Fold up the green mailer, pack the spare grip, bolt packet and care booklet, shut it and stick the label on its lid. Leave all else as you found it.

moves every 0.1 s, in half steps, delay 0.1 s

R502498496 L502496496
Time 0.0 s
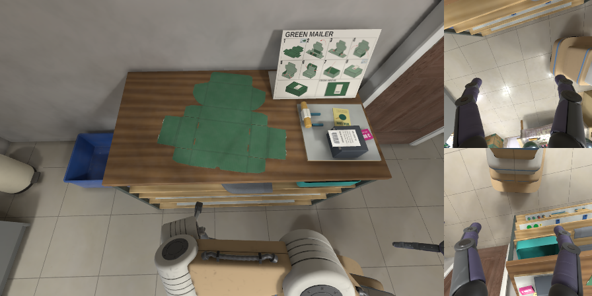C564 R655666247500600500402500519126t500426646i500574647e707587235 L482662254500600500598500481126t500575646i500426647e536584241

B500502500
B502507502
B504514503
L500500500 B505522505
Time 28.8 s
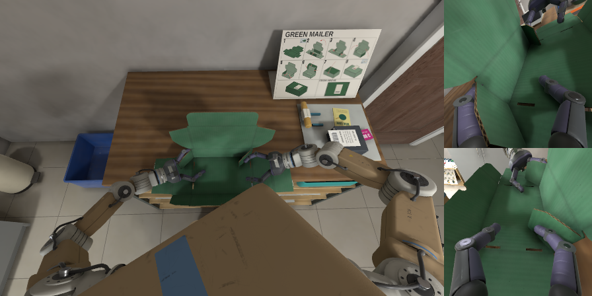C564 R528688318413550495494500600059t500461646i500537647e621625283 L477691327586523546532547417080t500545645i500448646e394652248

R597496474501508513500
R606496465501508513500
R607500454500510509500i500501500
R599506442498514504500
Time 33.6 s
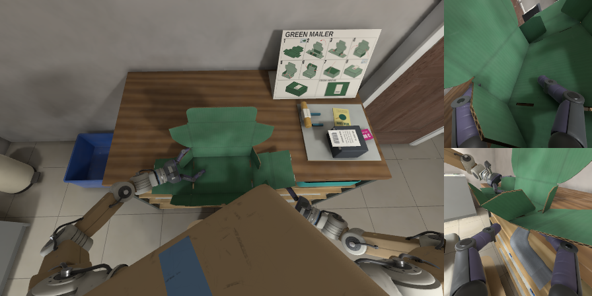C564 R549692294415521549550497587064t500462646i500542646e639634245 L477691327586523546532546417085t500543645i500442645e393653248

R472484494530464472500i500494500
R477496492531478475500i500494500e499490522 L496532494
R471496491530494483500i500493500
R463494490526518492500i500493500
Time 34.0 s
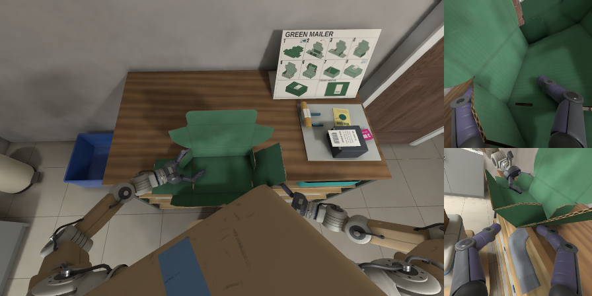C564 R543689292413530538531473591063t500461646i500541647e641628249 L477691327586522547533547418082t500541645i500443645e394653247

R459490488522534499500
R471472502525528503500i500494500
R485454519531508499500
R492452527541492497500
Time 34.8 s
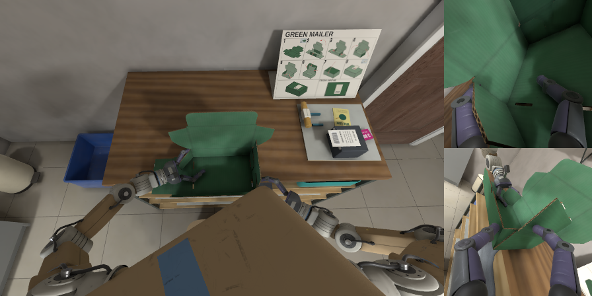C564 R536677297414514549529433568059t500459646i500534647e638634249 L477691326585522547533547418081t500541645i500444645e394653247

R487490525496472474500i500502500
R490494517493480481500t500505500i500503500
R495496511494492489500t500506499
Ri500503500
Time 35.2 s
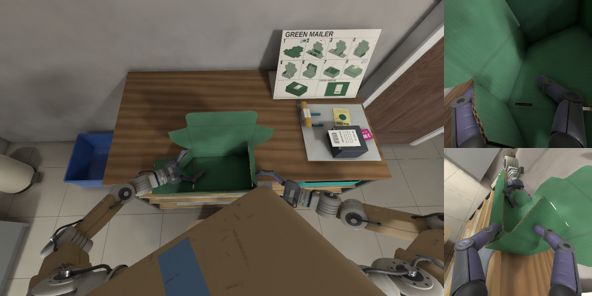C564 R534676300410527535507431572061t500459646i500536646e640626256 L477691326585522547533547418081t500541646i500444645e394653247

Rt500507499
hold
R498500505500500500500
Rt500507500
Ri500501501
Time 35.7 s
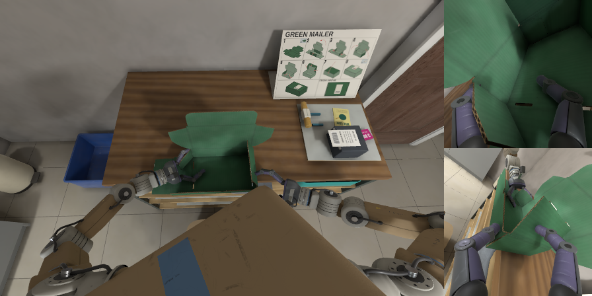C564 R534676300410528534506431572062t500460646i500538646e640626256 L477691327585522547533547418080t500541646i500444645e394653247

R498498505498500499500t500503500i500504501
R496498514492498499500i500505501
R496498523486496496500t500502499
R496500529484496493500t500502499
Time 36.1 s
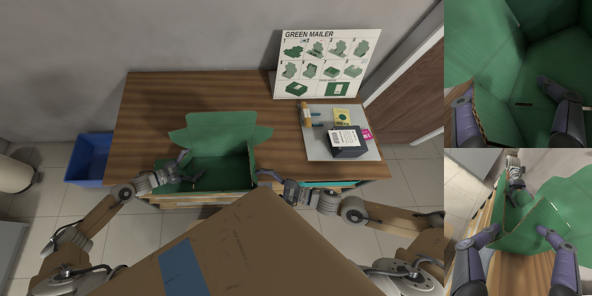C564 R534675301410529533505432573065t500460646i500541647e640625257 L477691327585522548533547418080t500541646i500444645e394653247

R494500528482494487500
R487500523480490471500
R482502516479486455500t500503500i500499500e474464572
R479504512481488445500t500503500i500498500e459458591
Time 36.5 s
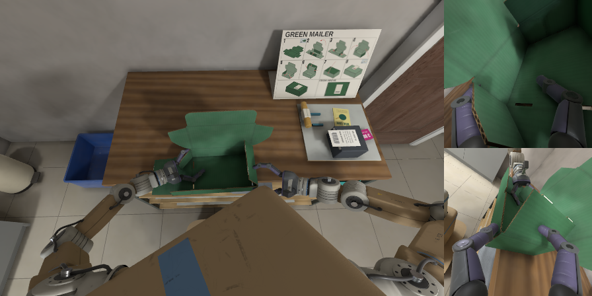C564 R533676305412541524494442581070t500457646i500544647e638622263 L477691327585522548534547419080t500541646i500444645e394653247

R480506511481492441500t500502500
R482510511478492437500
R483512512475494438500
R487518509473492439500
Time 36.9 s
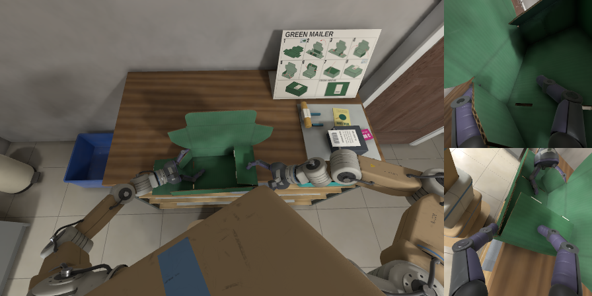C564 R529677306433574509468461586070t500457646i500543646e627613283 L477691327585522548534547419080t500541646i500444645e394653247

R491520505475488443500
R502516495492474455500
R513514486507458466500
R518516490514448473500e442472522
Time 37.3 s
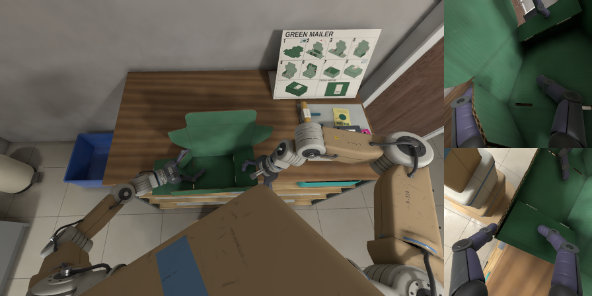C564 R528681306465594493449488585071t500457646i500544647e604604299 L477691327585521548534547418080t500541646i500444645e394653247

R516518503516448474500e438472520
R512514517514460480500
R506510525509472484500
R504508520504486491500
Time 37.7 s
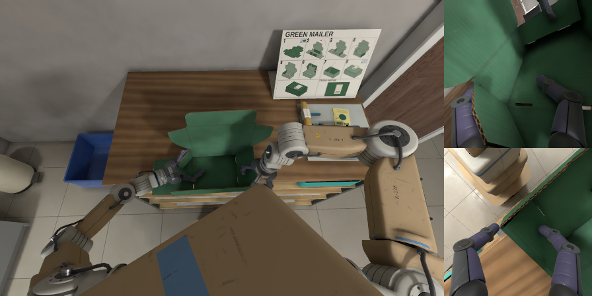C564 R532684306483598494421490561070t500459646i500545647e593599303 L477691327585522548534547418080t500541646i500444645e394654247

R503504508502496496500
hold
hold
hold
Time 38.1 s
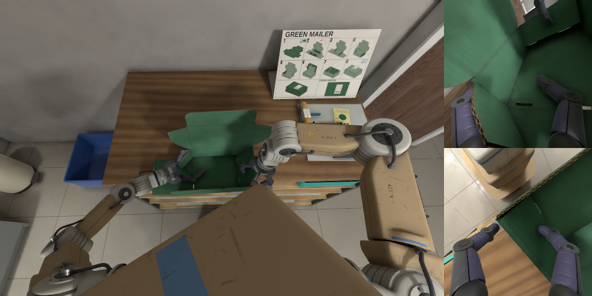C564 R532685309487599495417492555069t500459646i500545647e590598304 L477691327585522548534547418080t500541646i500444645e394654247

R501502503502492501500t500503500i500494500
R501506507504484502500t500506500i500490499
R501508512505480502500
R501508512506478505500
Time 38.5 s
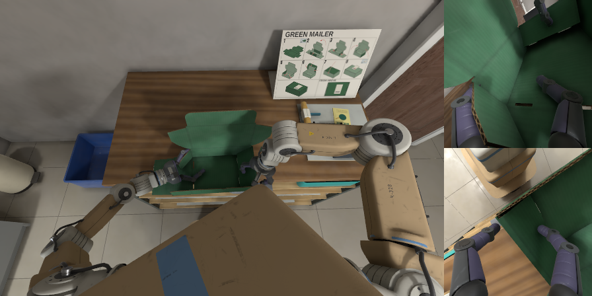C564 R532686310487599496414491550064t500461646i500542646e590598304 L477691327585522548534547418080t500541646i500444645e394654247

R501508512506476505500t500505500i500490500
R501510512505476504500t500506500i500491500
R501510512505476502500i500491500
R501510512505476502500t500506499i500492499
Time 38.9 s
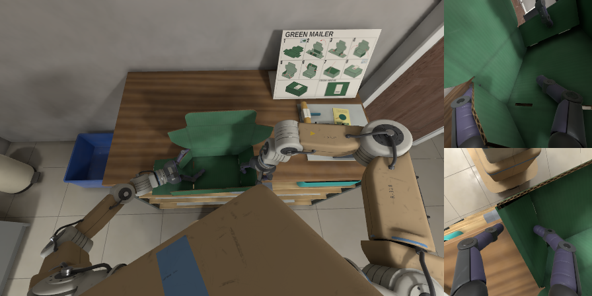C564 R532687312484599498407486534050t500468646i500534646e592599303 L477691327585522548534547418080t500541646i500444645e394654247

R502512516507472499500t500505499i500492499
R500514520506470496500t500505499i500492499
R497514521505470494500t500505499i500492499
R498512519505470494500t500505500i500490499
